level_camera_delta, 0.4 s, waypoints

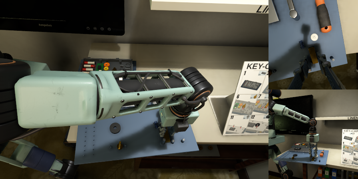R 141 562 219, 0 100 1, 99 0 11, 27. Base. Camera 613, 2 81 59, 100 -3 0

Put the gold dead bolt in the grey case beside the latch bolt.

R500518501500500500500
